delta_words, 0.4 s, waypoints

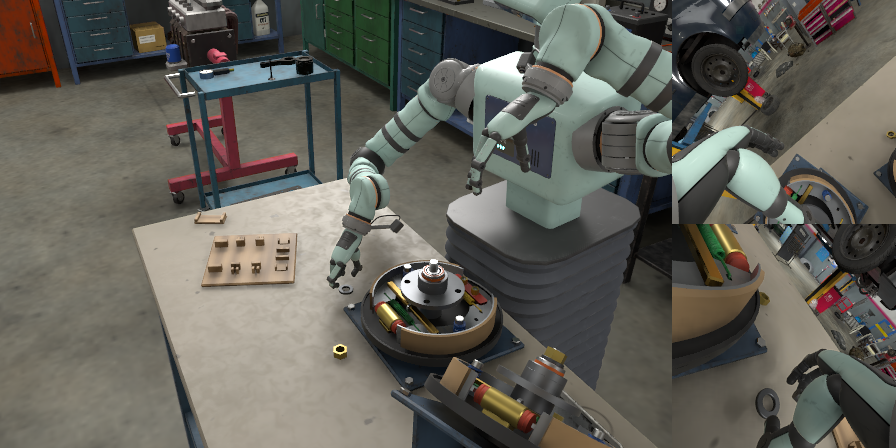R -4 794 1080, 0 100 0, -68 0 -74, 27, tips 13 12 91, 13 67 91, 5 37 62. L 214 380 757, 0 100 -1, 84 0 53, 81, tips 13 10 103, 18 -89 104, 3 -90 105. Base. Camera 814, -2 51 86, 100 3 0

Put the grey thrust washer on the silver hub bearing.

R right 1 down 25 near 1 tipaway 0 close 1t500501499i500500500m500500500 B500500500
